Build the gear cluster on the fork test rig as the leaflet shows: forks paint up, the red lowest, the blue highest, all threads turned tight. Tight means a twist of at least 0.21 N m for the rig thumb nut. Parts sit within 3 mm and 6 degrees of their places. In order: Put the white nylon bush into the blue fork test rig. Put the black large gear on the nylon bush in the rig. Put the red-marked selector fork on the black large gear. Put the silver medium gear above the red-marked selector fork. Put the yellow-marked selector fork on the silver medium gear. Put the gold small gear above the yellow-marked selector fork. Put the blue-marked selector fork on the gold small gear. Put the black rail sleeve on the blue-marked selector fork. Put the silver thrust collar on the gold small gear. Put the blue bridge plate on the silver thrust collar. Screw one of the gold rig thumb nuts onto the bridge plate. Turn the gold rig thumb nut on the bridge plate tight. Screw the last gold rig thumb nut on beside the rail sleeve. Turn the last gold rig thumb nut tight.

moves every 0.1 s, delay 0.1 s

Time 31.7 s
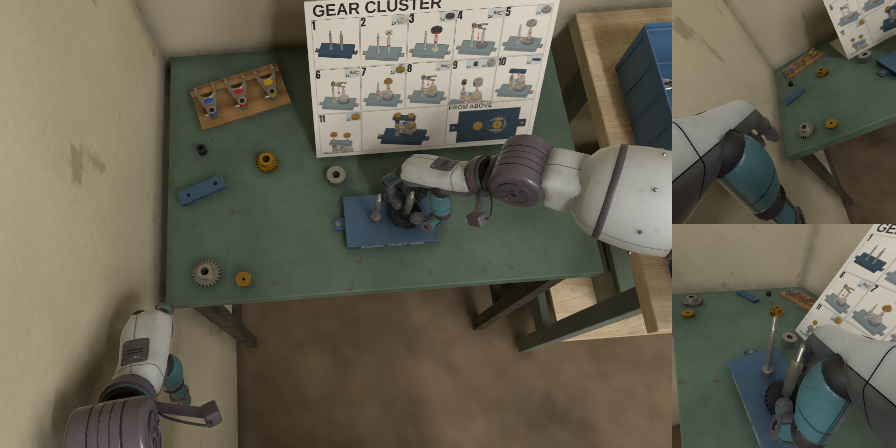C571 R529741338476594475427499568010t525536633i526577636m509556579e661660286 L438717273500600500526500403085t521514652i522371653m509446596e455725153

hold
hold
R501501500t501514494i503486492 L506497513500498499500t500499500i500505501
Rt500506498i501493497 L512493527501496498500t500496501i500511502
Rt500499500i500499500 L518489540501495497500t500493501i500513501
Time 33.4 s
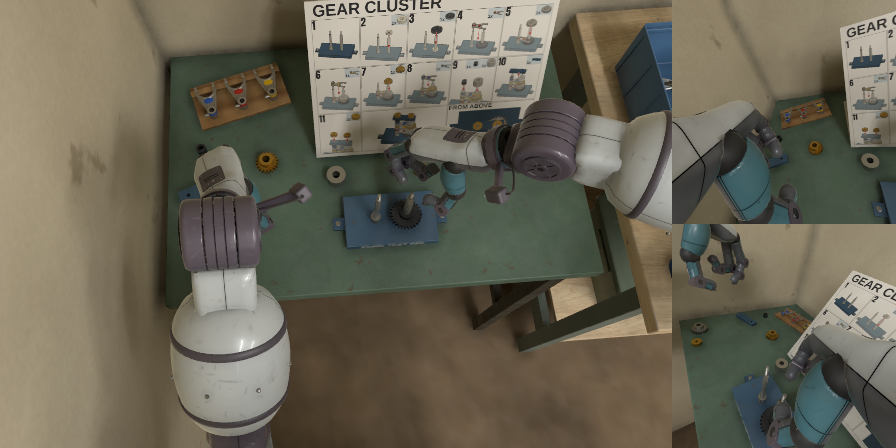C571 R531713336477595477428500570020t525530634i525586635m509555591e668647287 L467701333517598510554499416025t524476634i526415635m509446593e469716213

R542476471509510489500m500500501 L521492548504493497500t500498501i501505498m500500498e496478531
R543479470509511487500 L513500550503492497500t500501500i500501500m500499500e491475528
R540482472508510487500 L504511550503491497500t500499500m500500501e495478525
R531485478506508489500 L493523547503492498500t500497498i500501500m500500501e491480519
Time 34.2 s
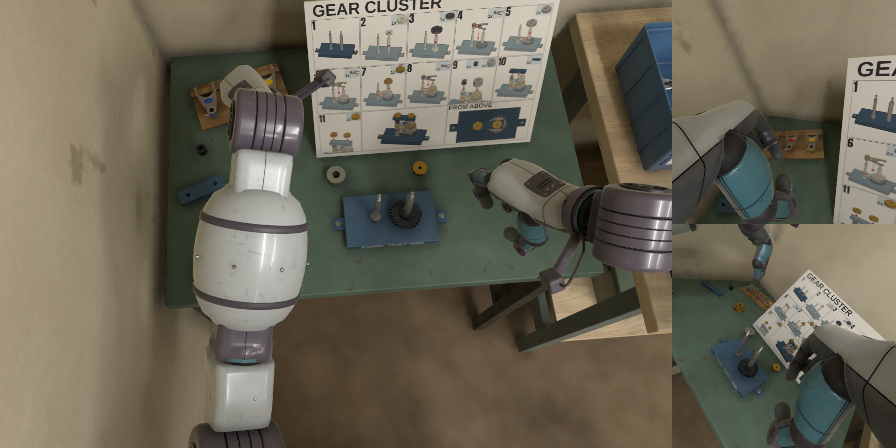C571 R559697319499600501447499585020t525530634i526586635m509554593e688635277 L471708372520596518571499429010t525464632i526422633m509445591e466698235

R500500501 L476539533501494500500e501483516
L477539532501494500500e509484519
L480538529501494501500
L484530523501495501500
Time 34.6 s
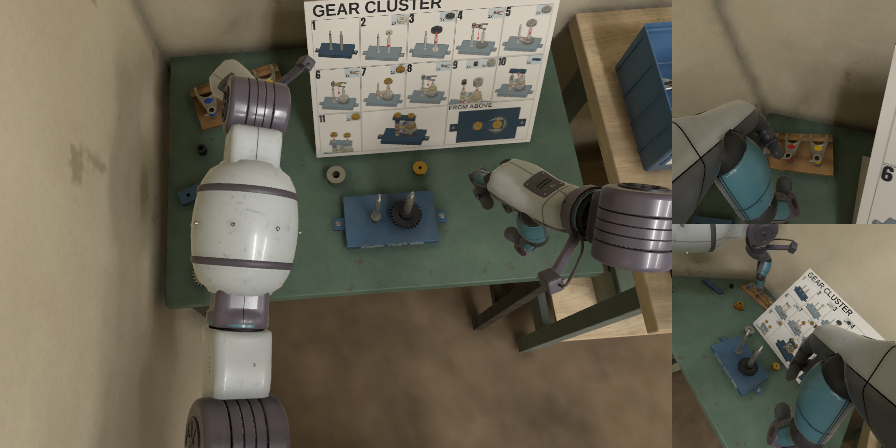C571 R559698319500600500447500585020t525530634i526586635m509554593e687635277 L462724386519596520576498436015t524467633i526417635m509446593e468691243

L488521516502496501500
L493512508
hold
hold
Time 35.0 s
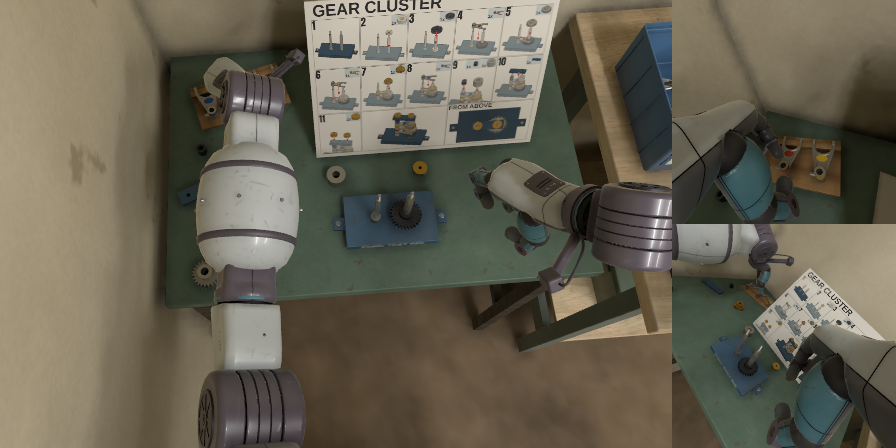C571 R559698319500600500447500585020t525530634i526586635m509554593e687635277 L457733394517596521580500440015t524467633i526417635m509446593e472685249

hold
hold
hold
L500501500
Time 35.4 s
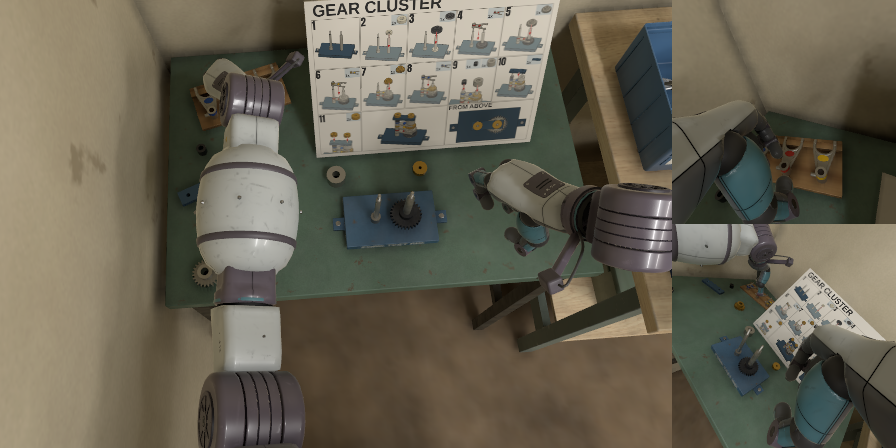C571 R559698319500600500447500585020t525530634i526586635m509554593e687635277 L457734394516596522580500440015t524467633i526417635m509446593e472685249

L500502500
hold
hold
hold
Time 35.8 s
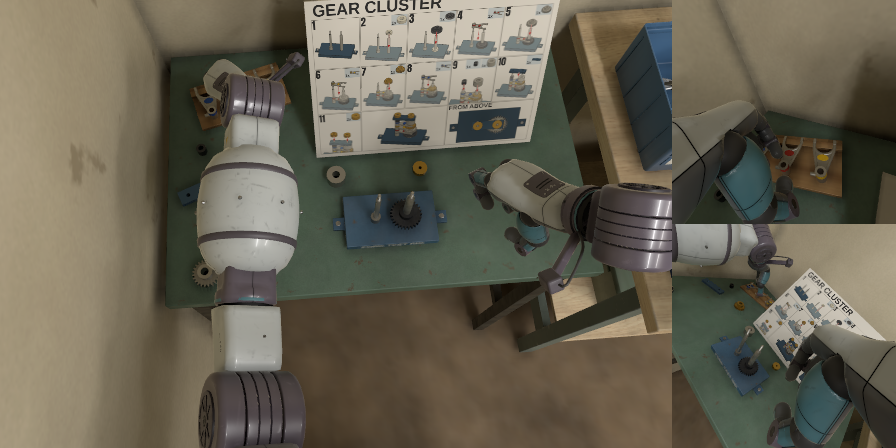C571 R559698319500600500447500585020t525530634i526586635m509554593e687635277 L457734394516596522580500440015t524467633i526417635m509446593e472685249

L495506504
L490512507
L488516509
L489517509499501500500
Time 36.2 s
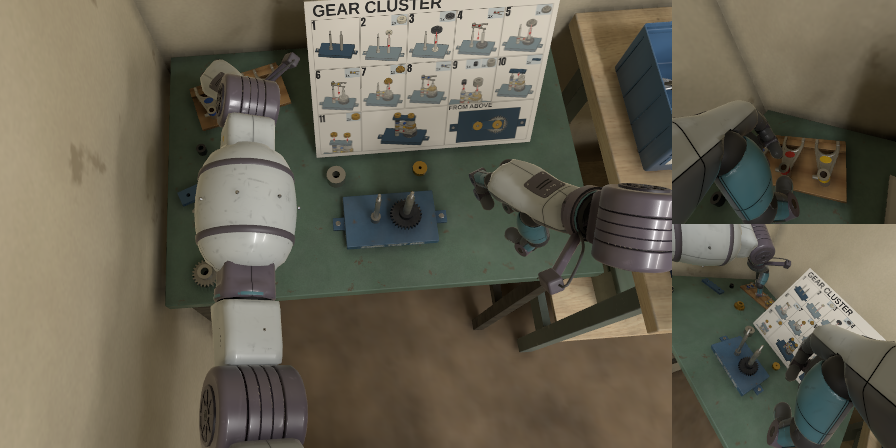C571 R559698319500600500447500585020t525530634i526586635m509554593e687635277 L454737396516596522580500440015t524467633i526417635m509446593e473683251

L493517506
L496515503500500500500
L499513500
L500507500
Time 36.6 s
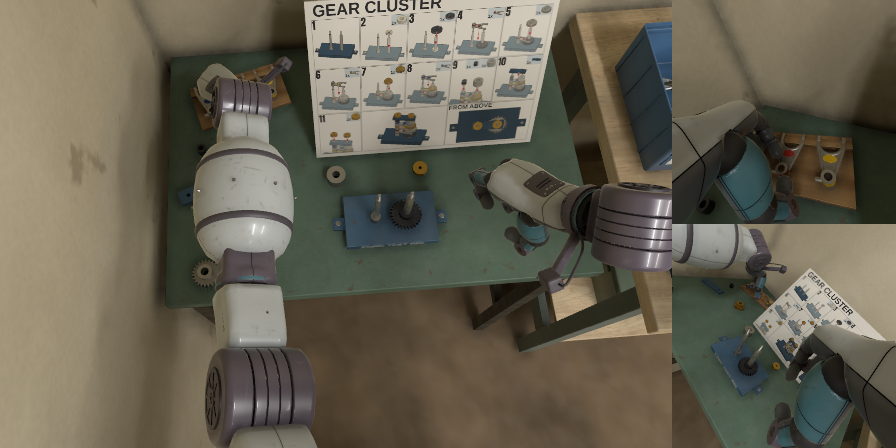C571 R559698319500600500447500585020t525530634i526586635m509554593e687635277 L451744398517596521579499439015t524467633i526417635m509446593e475678255

L501504500
L501504500i500499501
hold
Li499499502
Li499498502
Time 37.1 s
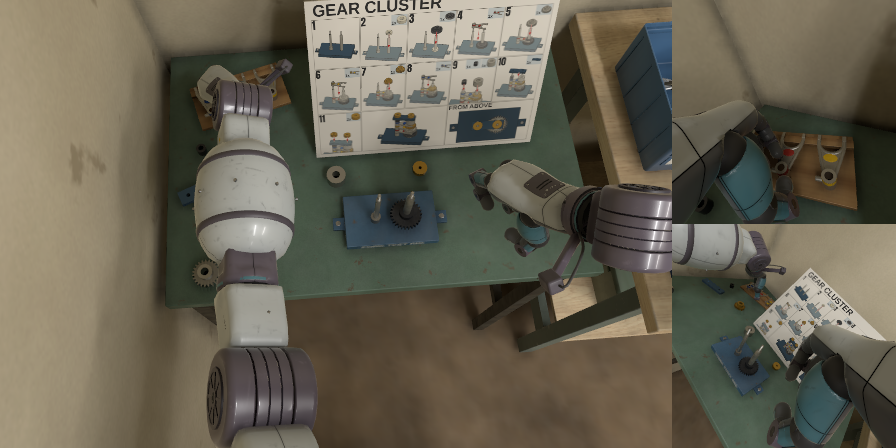C571 R559698319500600500447500585020t525530634i526586635m509554593e687635277 L451744398516596521580500439015t524467633i526418634m509446593e476678256

L501502500i499498503
L500501500
hold
hold
Lt500498500i500501501
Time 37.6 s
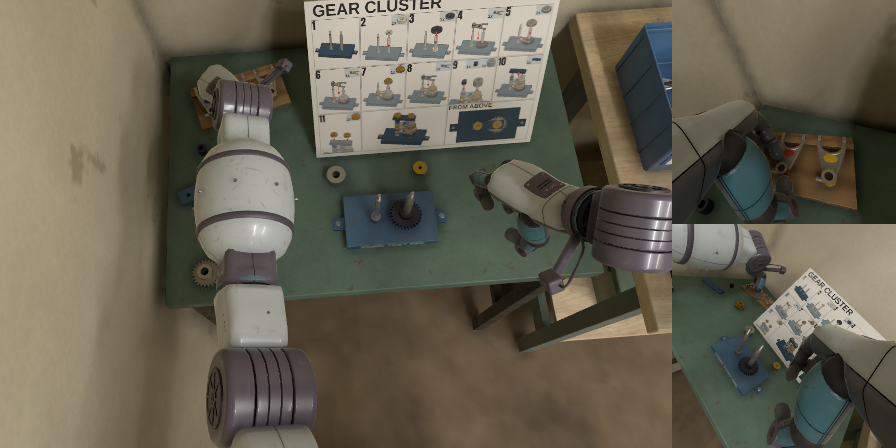C571 R559698319500600500447500585020t525530634i526586635m509554593e687635277 L451744398516596521580500439015t524467633i526418635m509446593e476678255

Lt500495500i501505500
hold
L501502500i501505500
Lt500503500i500504501
Li500504501
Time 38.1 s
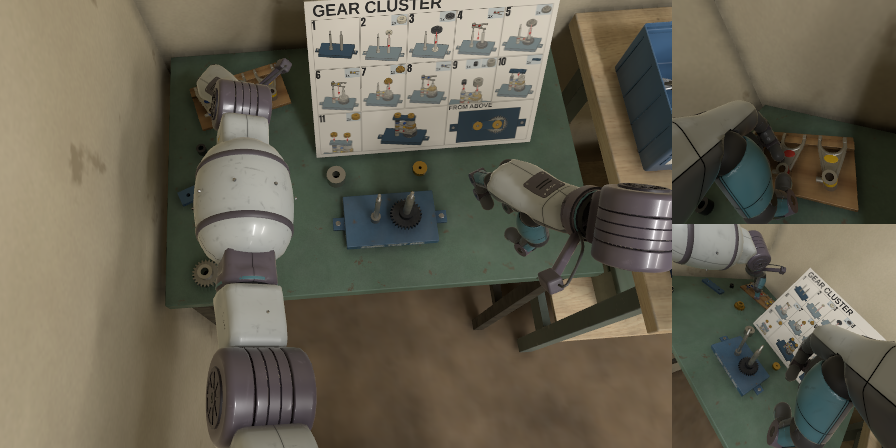C571 R559698319500600500447500585020t525530634i526586635m509554593e687635277 L451744398516596521580500439008t524463634i527423635m509446593e476678256

L501501500i500504501
Li500505500
Li500505500
Lt500499500i500500499
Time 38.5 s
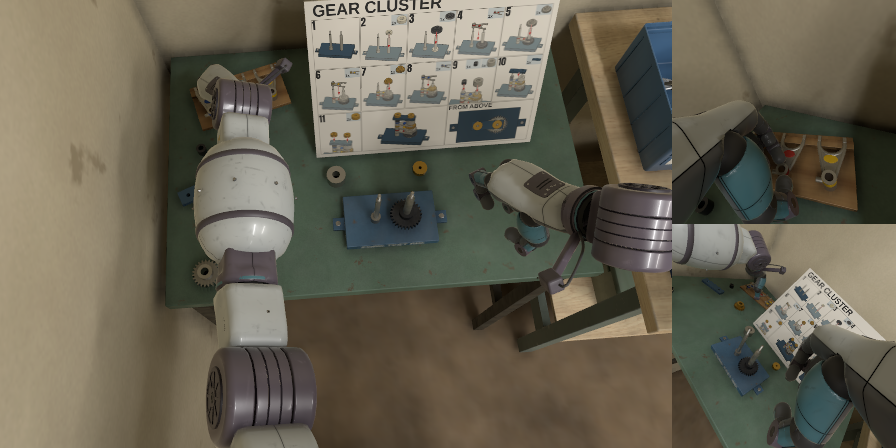C571 R559698319500600500447500585020t525530634i526586635m509554593e687635277 L451744398517596521580500439009t524466633i527428635m509446593e476678256

Lt501495498i501503498m500500498
Lt501490496i501507496m500501496
Lt501488495i502510495
L499498500t500493498i501506497m500500496
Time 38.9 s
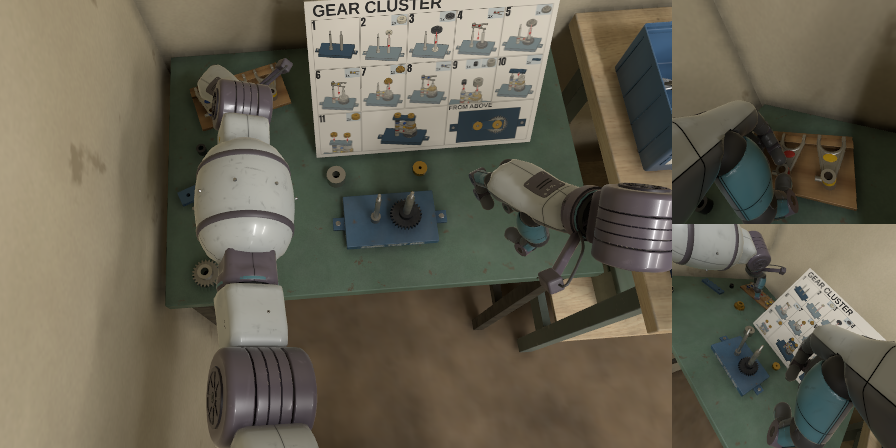C571 R559698319500600500447500585020t525530634i526586635m509554593e687635277 L451744398517596521580499439005t525463633i527431634m509446591e476678256

L499496500t500498499i501503498m500500496
L499493500m500500496
L500490500m500500496
L500489500t500495499i501507498m500500496
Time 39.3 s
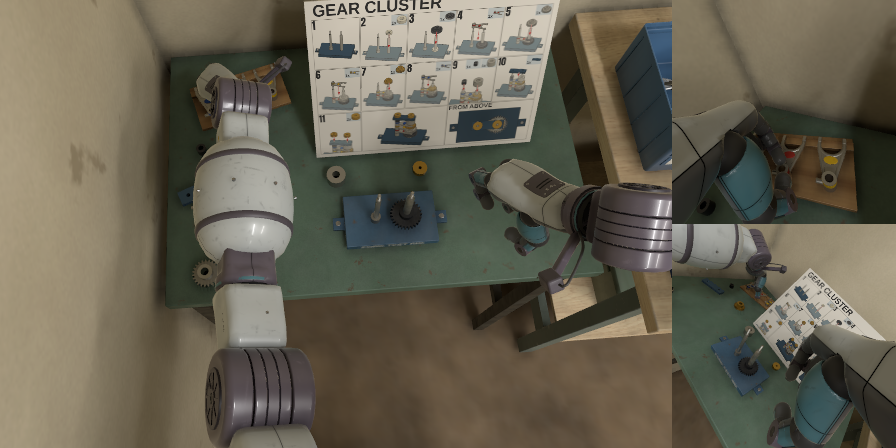C571 R559698319500600500447500585020t525530634i526586635m509554593e687635277 L451743398517596521580500439004t524462632i528430634m509446586e475678255

L500489500
L499492500m500500496
L499495500t501493497i501508496m500499497
L500498500t501491497i501509495
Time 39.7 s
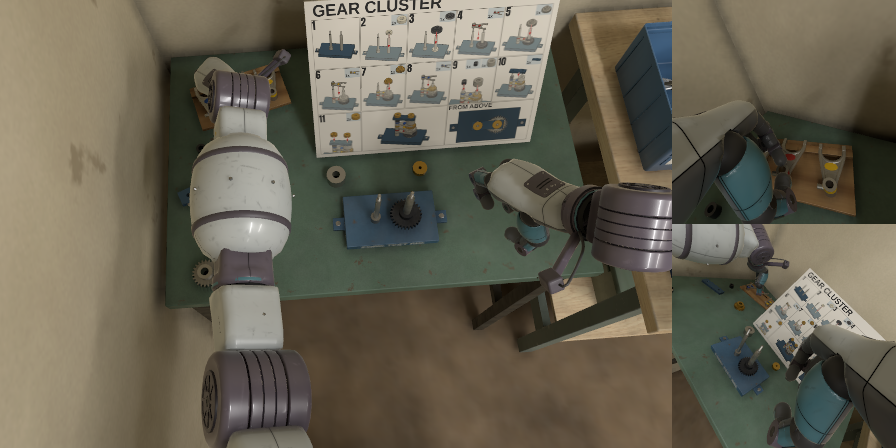C571 R559697319500600500447500585020t525530634i526586635m509554593e687635277 L451738398517596521580500439004t524463633i528431635m509446582e474678255

L500499500t502490496i502510494m500498498
Lt501489496i502511494m500499499
Lt502488495i503512493
hold
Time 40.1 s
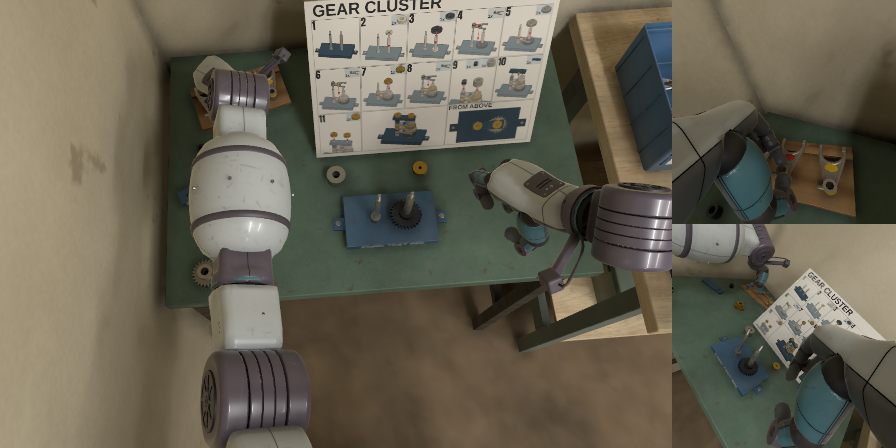C571 R559698319500600500447500585020t525530634i526586635m509554593e687635277 L451738398517596521580499439005t524463633i527431635m509444579e474678255

Li502512493
hold
Le506503501
Le511505501
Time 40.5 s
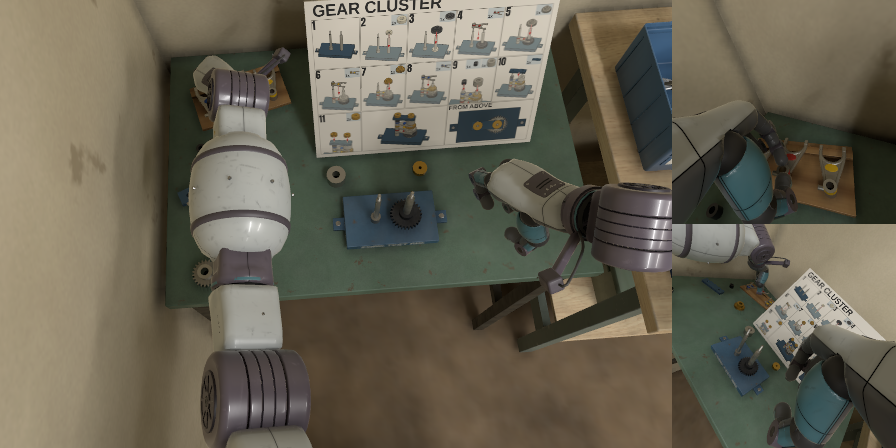C571 R559698319500600500447500585020t525530634i526586635m509554593e687635277 L451738398517596521580499439004t524462633i529432635m509444579e474678255

Le514505501
Le514504502
Le513503502
hold
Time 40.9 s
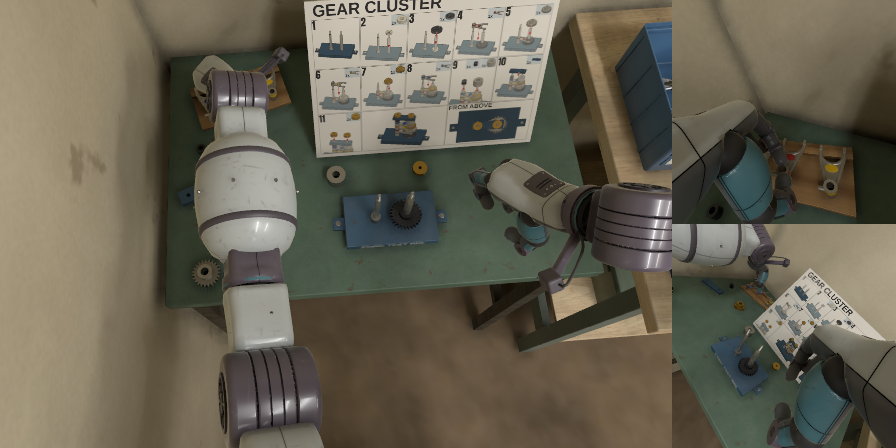C571 R559697319500600500447500585020t525530634i526586635m509554593e687635277 L451737398517596521579499439004t524463633i529432635m509444579e479680255

hold
L500500500
hold
hold
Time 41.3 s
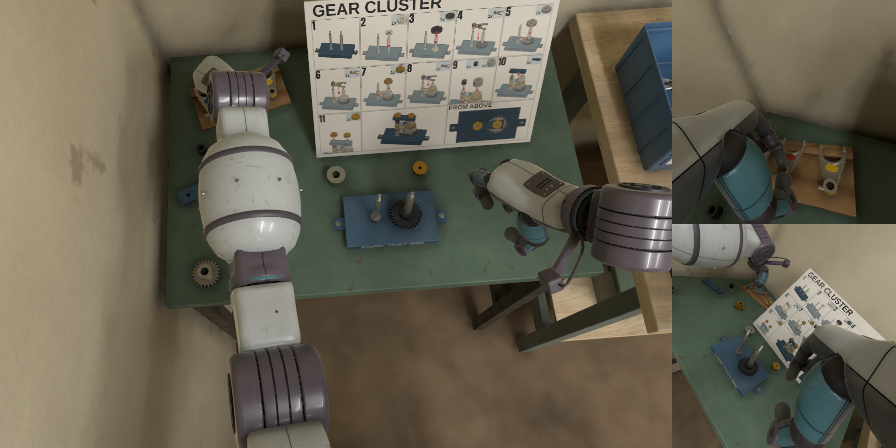C571 R559698319500600500447500585020t525530634i526586635m509554593e687635277 L451738398517596521580499439004t524462633i529432635m509444579e481680255

L503488494500503501500
L507477487501508501500
L512471476502514500500
L516470467502520500500e478536463
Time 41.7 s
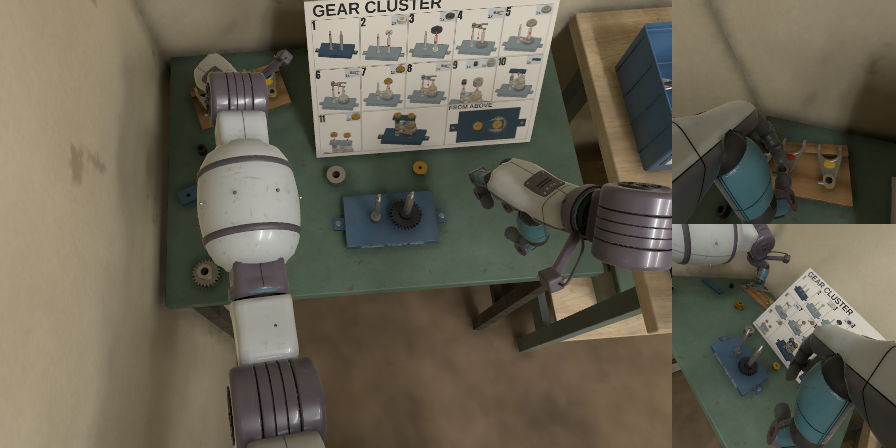C571 R559698319500600500447500585020t525530634i526586635m509554593e687635277 L453732395517596521575501434004t524462633i529432635m509444579e480685252

L520471462502524500500e460528458
L522473460502526500500e453518459
L524476460502527498500e461513464
L526478461502527497500
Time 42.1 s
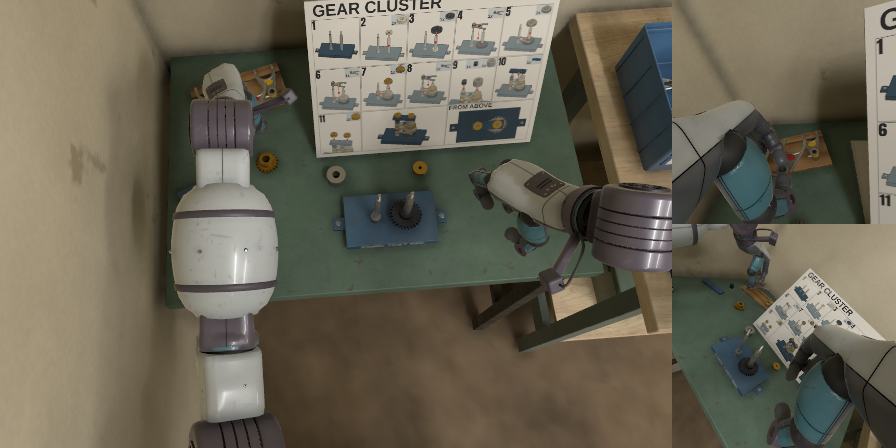C571 R559697319500600500447500585020t525530634i526586635m509554593e688635277 L462721379521596517549505413004t524462633i529432635m509444579e466698236

L528480465501528497500
L530481469501528498500
L532484473501528497500
L534487475501528497500
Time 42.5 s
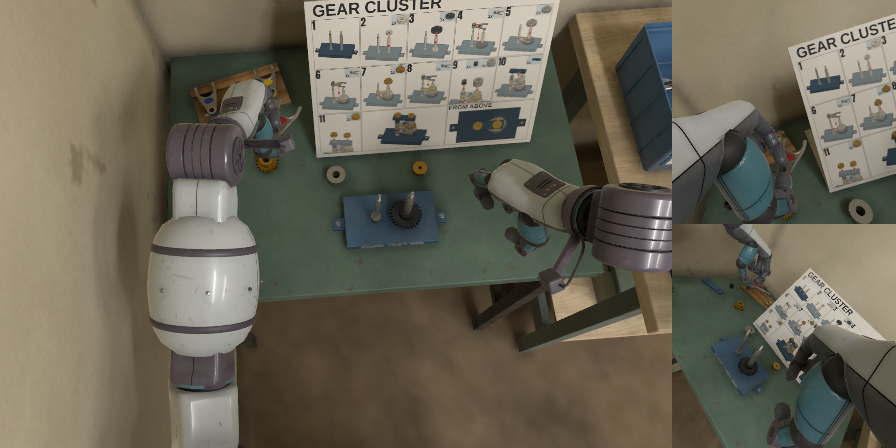C571 R559697319500600500447500585020t525530634i526586635m509554593e688635277 L475713364528596510513507401004t524463633i529432635m509444579e457701225

L536490479501528497500
L537491482501528497500
L538492484500528497500
L538493484500528497500
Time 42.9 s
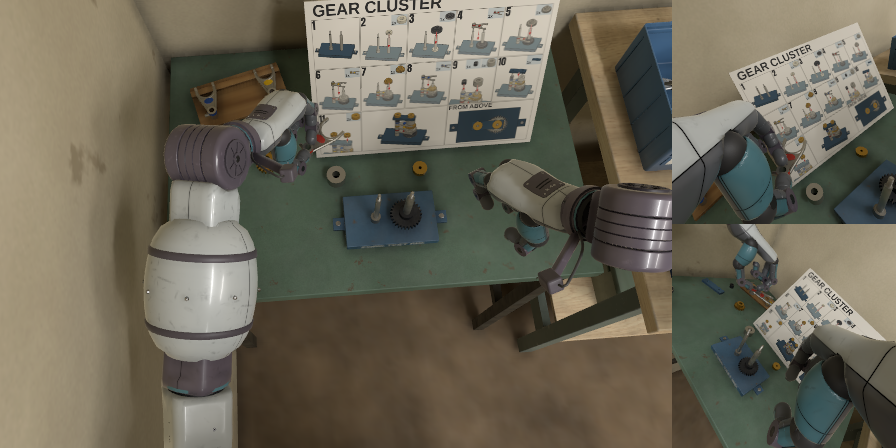C571 R559698319500600500447500585020t525530634i526586635m509554593e687635277 L490709355532595500474509404004t524462633i529432635m509444579e455701224

L538493483500528498500
L538495482500528497500
L537496481500528497500
L534498480499526497500t503488495
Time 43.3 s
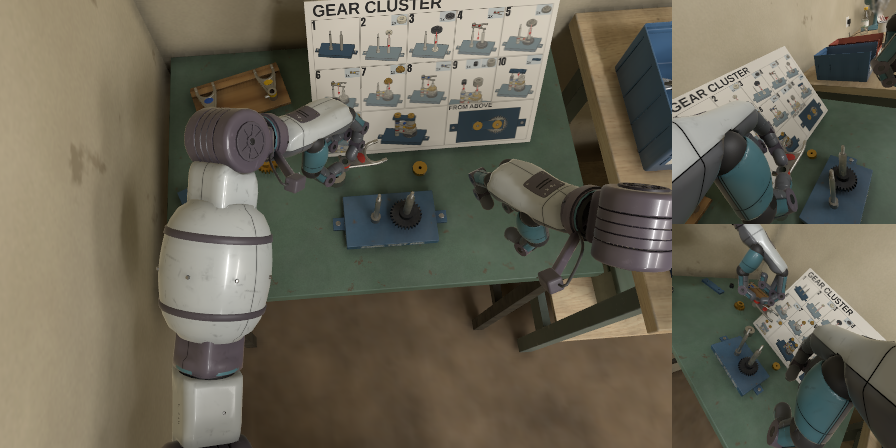C571 R559698319500600500447500585020t525530634i526586635m509554593e687635277 L505707347531594488439510422004t524462633i529432635m509444579e457698229

L527500482499521498500
L519501487499515498500
L509500493499508499500
hold
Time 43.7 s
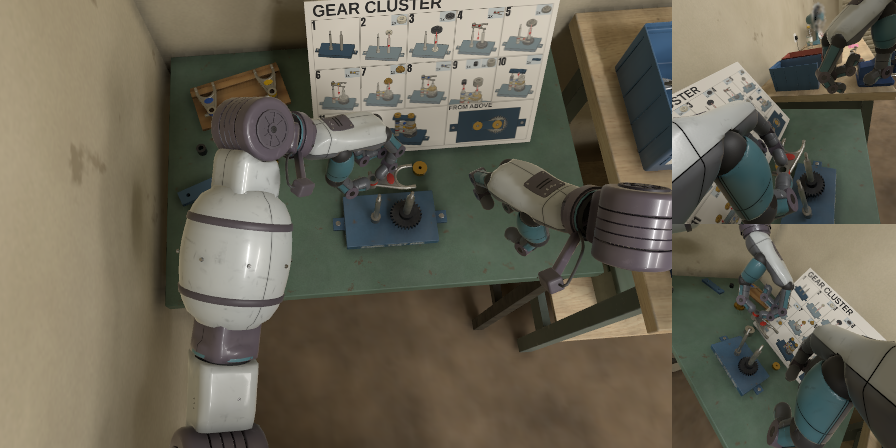C571 R559698319500600500447500585020t525530634i526586635m509554593e687635277 L515707340529594479420511440004t525463633i529432635m509444579e461697233

hold
L500500500500500499500
L501500499
L503503497499502500500
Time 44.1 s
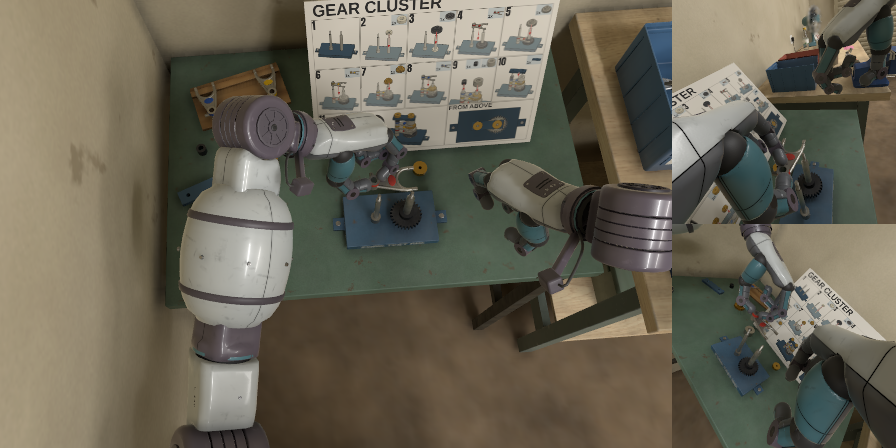C571 R559698319500600500447500585020t525530634i526586635m509554593e687635277 L515707339529593479420512441004t525463633i529432635m509444579e461696233

L505506495498503500500
L506509495498503500500
L505511496499503500500
L503511498
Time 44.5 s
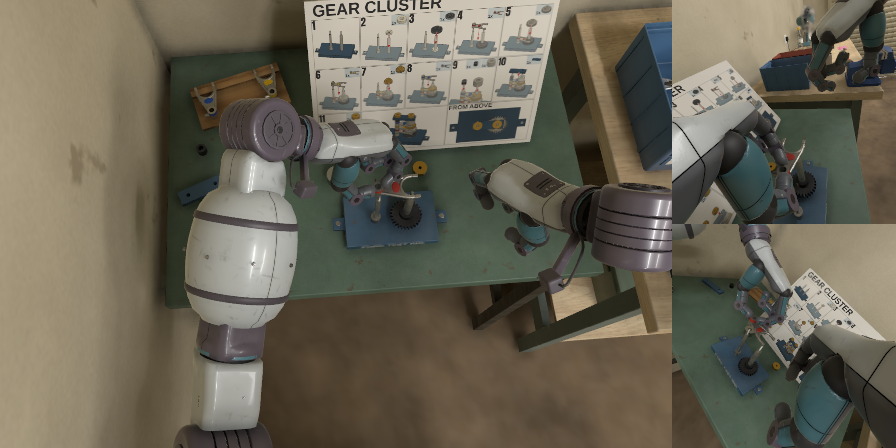C571 R559698319500600500447500585020t525530634i526586635m509554593e687635277 L517710337528593476418510444004t525463633i529432635m509444579e462697233

L501510499
L500510499
L500509500
L500508500
